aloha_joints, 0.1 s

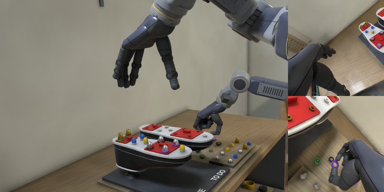R joints 60 39 -75 96 31 -67 11, 530 -223 89, 1 0 -100, 98 20 1, 8, tips 18 30 107, 18 62 109, 7 43 67, -10 40 61, -21 40 55. L joints -44 102 57 122 -81 -104 -76, 393 265 381, 0 0 -100, -100 0 0, 96, tips 15 12 123, 21 -106 124, 4 -106 125, -13 -107 122, -28 -104 102. Torso joints 675. Base. Camera 2 747 482, 64 -74 -20, -77 -64 -6
[-0.762, 1.788, 1.000, 2.138, -1.419, -1.811, -1.332, 1.00, 0.015, 0.012, 0.123, 0.021, -0.106, 0.124, 0.004, -0.106, 0.125, -0.013, -0.107, 0.122, -0.028, -0.104, 0.102, 1.040, 0.674, -1.301, 1.675, 0.547, -1.177, 0.186, 0.09, 0.018, 0.030, 0.107, 0.018, 0.062, 0.109, 0.007, 0.043, 0.067, -0.010, 0.040, 0.061, -0.021, 0.040, 0.055, 0.675, 0.000, 0.000, 0.000]

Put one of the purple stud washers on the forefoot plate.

[-0.762, 1.788, 1.000, 2.137, -1.419, -1.811, -1.332, 1.00, 0.015, 0.012, 0.123, 0.021, -0.106, 0.124, 0.004, -0.106, 0.125, -0.013, -0.107, 0.122, -0.028, -0.104, 0.102, 0.915, 0.704, -1.262, 1.785, 0.496, -1.318, 0.340, 0.00, 0.017, 0.031, 0.105, 0.018, 0.057, 0.107, 0.007, 0.044, 0.066, -0.010, 0.041, 0.060, -0.021, 0.040, 0.054, 0.674, 0.000, 0.000, 0.000]
